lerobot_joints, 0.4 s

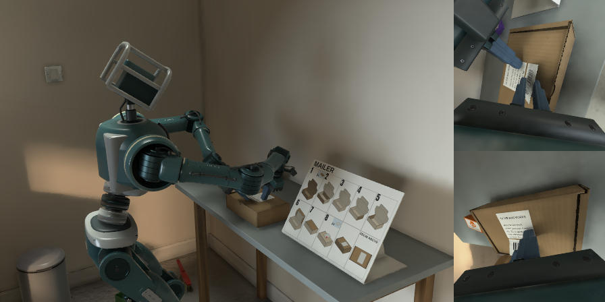R joints 75 18 -79 66 -84 81 35, 530 -29 81, -16 36 -92, 13 -91 -38, 0. L joints 90 20 -111 115 -144 71 25, 470 -2 88, 65 -17 -74, -76 -11 -65, 14. Torso joints 355. Base. Camera -238 -1634 811, 34 90 -29, 93 -36 -3
{"right_j1.pos": 75.4, "right_j2.pos": 18.4, "right_j3.pos": -79.1, "right_j4.pos": 66.2, "right_j5.pos": -83.6, "right_j6.pos": 81.0, "right_j7.pos": 35.2, "right_grip.pos": 0, "left_j1.pos": 90.2, "left_j2.pos": 19.6, "left_j3.pos": -111.5, "left_j4.pos": 114.9, "left_j5.pos": -144.2, "left_j6.pos": 70.9, "left_j7.pos": 25.2, "left_grip.pos": 13, "t1.pos": 354.6, "forward.pos": 0.0, "left.pos": 0.0, "turn_left.pos": 0.0}

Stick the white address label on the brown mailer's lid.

{"right_j1.pos": 75.1, "right_j2.pos": 18.1, "right_j3.pos": -79.3, "right_j4.pos": 65.6, "right_j5.pos": -83.7, "right_j6.pos": 80.8, "right_j7.pos": 34.9, "right_grip.pos": 0, "left_j1.pos": 91.3, "left_j2.pos": 23.6, "left_j3.pos": -111.3, "left_j4.pos": 124.1, "left_j5.pos": -145.1, "left_j6.pos": 75.4, "left_j7.pos": 27.7, "left_grip.pos": 13, "t1.pos": 354.3, "forward.pos": 0.1, "left.pos": 0.0, "turn_left.pos": 0.0}
